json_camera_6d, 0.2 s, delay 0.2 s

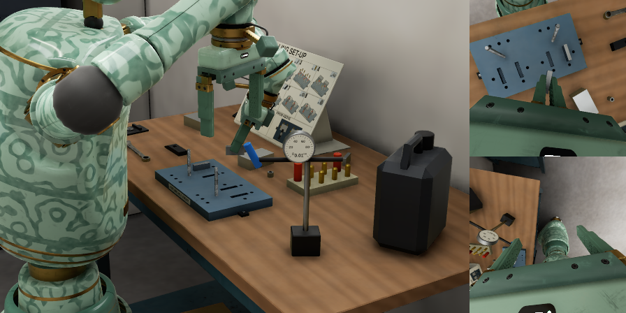R -4 -60 1241, 0 93 36, -63 28 -73, 110. L 3 -25 1820, -43 84 33, 4 -35 94, 9. Base. Camera 716, -1 -94 -35
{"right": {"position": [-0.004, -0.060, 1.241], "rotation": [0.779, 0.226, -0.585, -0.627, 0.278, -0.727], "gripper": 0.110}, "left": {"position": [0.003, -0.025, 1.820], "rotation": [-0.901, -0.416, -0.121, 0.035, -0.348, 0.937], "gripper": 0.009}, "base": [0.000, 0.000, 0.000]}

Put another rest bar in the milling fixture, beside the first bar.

{"right": {"position": [-0.004, -0.060, 1.241], "rotation": [0.779, 0.225, -0.585, -0.627, 0.278, -0.728], "gripper": 0.110}, "left": {"position": [-0.038, -0.011, 1.827], "rotation": [-0.866, -0.326, -0.379, -0.268, -0.337, 0.903], "gripper": 0.000}, "base": [0.000, 0.000, 0.000]}
